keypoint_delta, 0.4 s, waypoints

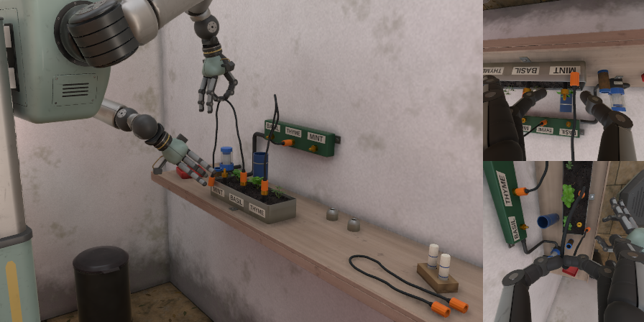R -55 195 1531, 22 96 16, -74 27 -62, 0, tips 0 -10 130, 23 78 145, 0 6 132, -23 78 145. L -133 421 1487, 67 67 30, -41 0 91, 53, tips 0 36 145, 23 -99 132, 0 -35 146, -23 -98 133. Base. Camera 1349, 0 25 97, 100 -1 0

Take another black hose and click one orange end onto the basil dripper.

R501500499499500500499500500t500518486i500501500m500472476r500500500 L498502504499501503502501495t500500500i500496497m500500500r500494494 B500500500
